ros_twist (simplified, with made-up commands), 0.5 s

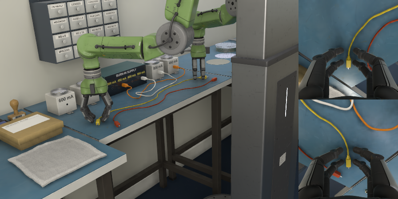R 365 -297 778, 0 0 -100, 63 -77 -1, 23, tips 19 -19 146, 18 19 147, -18 19 147, -18 -20 147. L 374 308 778, 0 0 -100, -71 -70 0, 22, tips 19 19 146, 18 -19 146, -18 -20 147, -18 20 147. Base. Camera -578 1012 1248, 66 -67 -34, -73 -68 -7

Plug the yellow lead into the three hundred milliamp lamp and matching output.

right_twist: {linear: {x: -0.001, y: 0.000, z: -0.005}, angular: {x: -0.02, y: 0.01, z: 0.00}}
right_gripper: {position: 0.022}
right_thumb: {thumb_x: 0.000, thumb_y: 0.000, thumb_z: 0.000}
right_index: {index_x: 0.000, index_y: 0.000, index_z: 0.000}
right_middle: {middle_x: 0.000, middle_y: 0.000, middle_z: 0.000}
right_ring: {ring_x: 0.000, ring_y: 0.000, ring_z: 0.000}
left_twist: {linear: {x: 0.000, y: 0.001, z: -0.005}, angular: {x: 0.00, y: 0.00, z: 0.00}}
left_gripper: {position: 0.023}
left_thumb: {thumb_x: 0.000, thumb_y: 0.000, thumb_z: 0.000}
left_index: {index_x: 0.000, index_y: 0.000, index_z: 0.000}
left_middle: {middle_x: 0.000, middle_y: 0.000, middle_z: 0.000}
left_ring: {ring_x: 0.000, ring_y: -0.002, ring_z: -0.001}
cmd_vel: {linear: {x: 0.000, y: 0.000}, angular: {z: 0.000}}
